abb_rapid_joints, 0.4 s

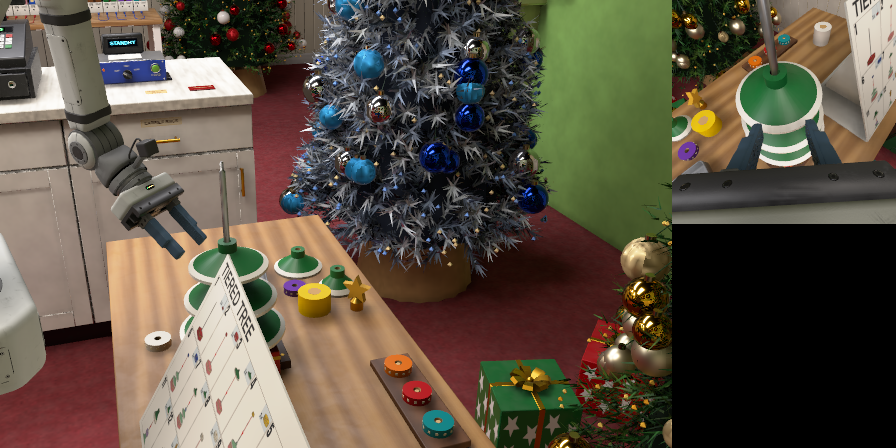R joints -38 37 136 -77 51 -9, 427 75 932, 40 -65 -65, -86 -51 -1, 48. Torso joints 572. Camera 83 -911 1429, 49 77 -41, 84 -54 0
MoveAbsJ [-38.4,37.1,135.7,-76.9,51.1,-8.8], vmax, fine, tool0;
g_MoveTo 48.3;
Set_torso [572.5];

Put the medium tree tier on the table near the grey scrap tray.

MoveAbsJ [-29.4,32.7,135.7,-82.2,50.7,-14.6], vmax, fine, tool0;
